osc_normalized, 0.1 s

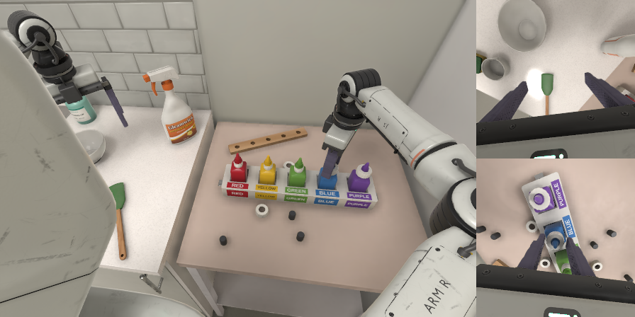R 562 -363 978, 0 0 -100, -87 49 0, 47. L 537 261 1098, 0 0 -100, 64 -77 0, 128. Base. Camera 98 -192 1538, 64 12 -76, 12 -99 -6

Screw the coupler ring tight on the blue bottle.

[0.003, 0.002, 0.000, 0.004, -0.001, 0.333, 0.26, 0.000, 0.000, 0.000, 0.000, 0.000, 0.000, -1.00, 0.000, 0.000, 0.000]
